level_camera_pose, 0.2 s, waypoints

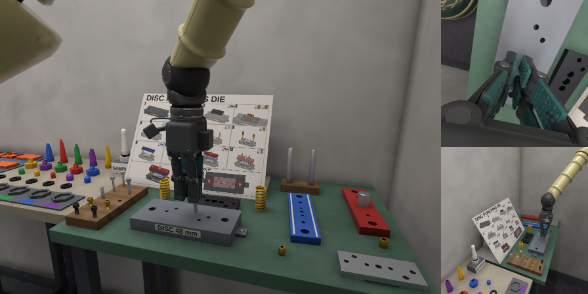R -66 224 519, -2 100 0, 29 0 96, 7. Base. Camera 1114, 0 24 97, 100 0 0
R483556380498600500529500596007 B500500500

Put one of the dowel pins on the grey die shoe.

R485557379499600500529500596000
